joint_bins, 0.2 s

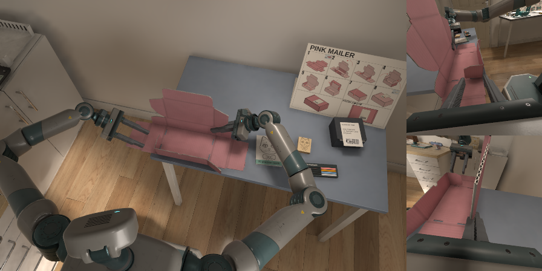R joints 68 41 -64 85 -61 66 -59, 675 -102 53, -1 83 -56, 100 1 0, 2. L joints 76 63 -82 107 -44 51 -67, 555 177 64, 1 -87 -50, -100 -1 0, 55. Torso joints 507. Base. Camera -22 -260 1207, 49 15 -86, 24 -97 -3

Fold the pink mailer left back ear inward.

128 128 128 128 128 128 128 0 128 117 133 93 135 149 113 30 128 128 128 128
